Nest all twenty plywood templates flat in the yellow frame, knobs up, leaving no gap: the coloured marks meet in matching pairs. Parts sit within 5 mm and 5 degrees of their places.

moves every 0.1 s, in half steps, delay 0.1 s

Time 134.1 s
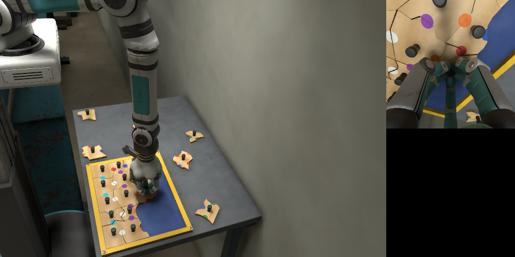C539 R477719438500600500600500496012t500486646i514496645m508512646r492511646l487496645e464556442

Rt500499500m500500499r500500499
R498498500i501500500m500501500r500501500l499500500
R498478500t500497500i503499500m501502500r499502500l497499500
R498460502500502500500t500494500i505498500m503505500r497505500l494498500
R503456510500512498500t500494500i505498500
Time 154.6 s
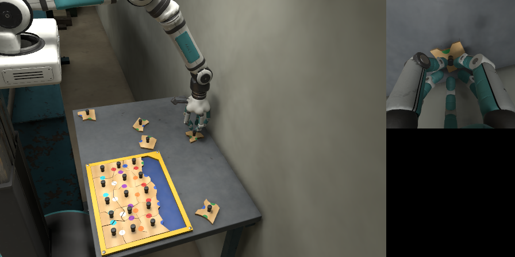C539 R519713524500600500577500564027t500478646i520494647m512517647r488517646l480493647e463568499

R498532498t500501500i498500500m499498500r500499500l502500500
R498522498t500505500i495501500m497496500r502496500l505501500
R498512498t500508500m497496500
R500504498t500504500i495502500m497496500r503496500l505502500
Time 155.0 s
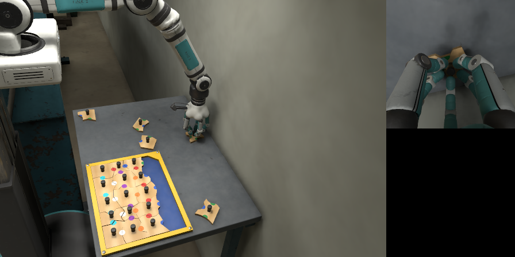C539 R519720524500600500577500564022t500481646i518494647m511515647r489515647l482494647e463574499

Rt500505500i495502500m497496500r503496500l505502500
Ri495502500r503496500l504502500
R498494498t500503498i495502497m497496497r503497497l504502497
R498476498t500506496i490503493m493491493r506493494l510503493
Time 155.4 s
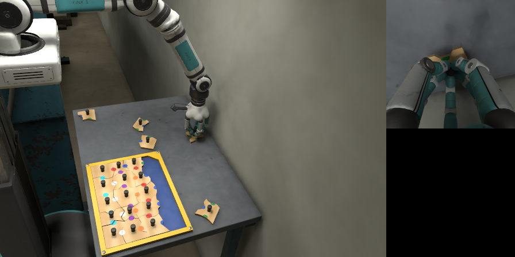C539 R519720524500600500577500564013t500486647i514496648m509512648r491512647l486496647e463575499

R496456496t500508495i487504491m492488491r507490492l512504492
R487444483t500509495i487504491m492488491r508490492l513504492
R471444464500502500500t500510494i486505491m491487491r508489492l514505491
R448458440500506500500
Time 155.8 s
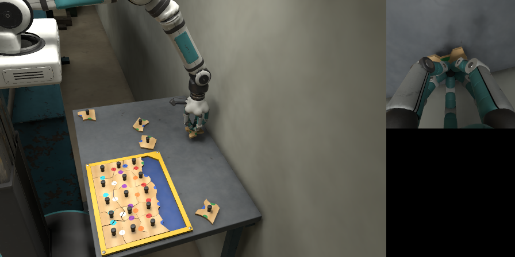C539 R517711522500600500577500564010t500487646i512496646m508511646r492511645l487496646e463567499

R428478421500510500500
R416492408500512502500
R415496404500512502500t500510494i485505490m491486490r509488491l515505490
R413498403498510500500
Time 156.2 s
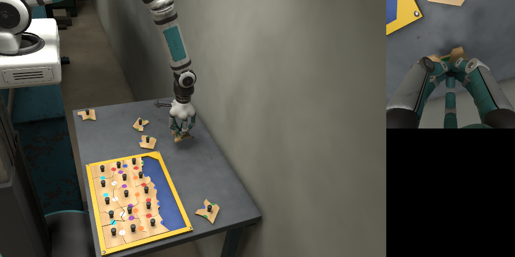C539 R501707505500600501582500558010t500487645i512496646m508511646r492511645l487496645e461552492

R413500403498510500500
R414502408500510502500
R422504414500510502500t500511494i484505490m490485489l516505490
R441506434500508500500
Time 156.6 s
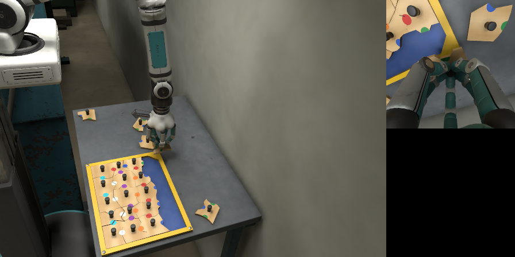C539 R483707485500600500586500551010t500487645i512496645m508511646r492511645l488496645e462545481

R459508457500506500500
R480506478t500512493i483505489m489484488r510487490l517505489
hold
hold
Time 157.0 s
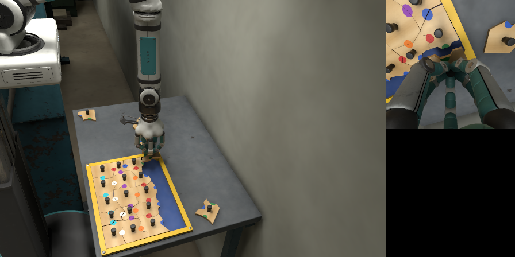C539 R476709477500600500588500548010t500487645i512496645m508511646r492511645l488496645e463545475

hold
hold
hold
R496518498500498500500
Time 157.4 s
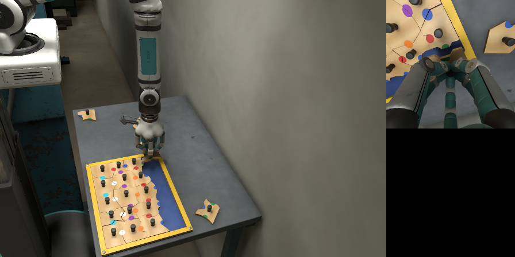C539 R476709477500600500588500548010t500487645i512496645m508511646r492510645l488496645e463545475

R496534498
R496536500500498500500
R498530500
R498524500
